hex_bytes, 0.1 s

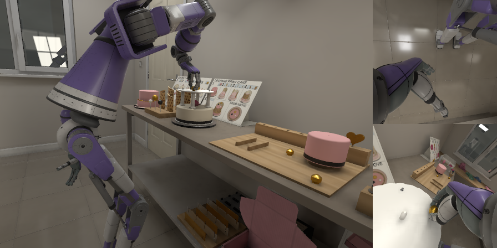R 43 63 1104, 8 100 0, 65 -5 -76, 16, tips 14 32 124, 24 63 125, 5 63 125, -10 43 56. L -600 545 941, -22 40 -89, -25 -90 -35, 96, tips 15 12 123, 21 -106 124, 4 -106 125, -13 -107 122. Base. Camera 1079, 1 24 97, 100 -6 0

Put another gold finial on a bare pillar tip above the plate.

8097FB7FC8057FF8B1FBD800800800800800800800800800800800800800800800800800800000800800800800800800800800800800800800800800800
